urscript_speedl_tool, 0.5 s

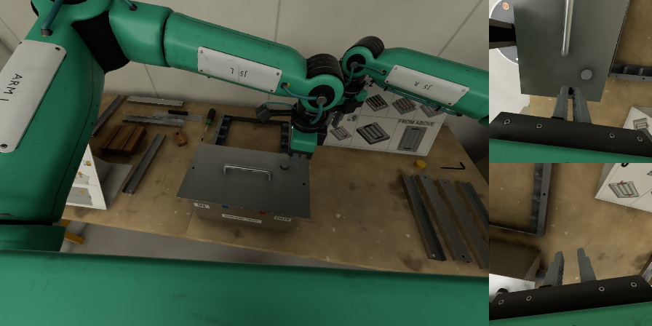R 275 424 468, 0 100 1, 97 0 24, 23. L 126 390 300, 0 100 -1, 23 1 97, 9. Base. Head 3 53. Camera 635, 0 80 59, 100 0 0

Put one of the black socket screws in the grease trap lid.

speedl(in_tool([0.000, 0.000, 0.000, 0.00, 0.00, 0.00]), a=5) # right
rq_move(202) # right
speedl(in_tool([-0.075, -0.029, 0.073, 0.00, 0.01, 0.01]), a=5) # left
rq_move(255) # left
set_base([0.000, 0.000, 0.000])
set_head([0.00, 0.00])
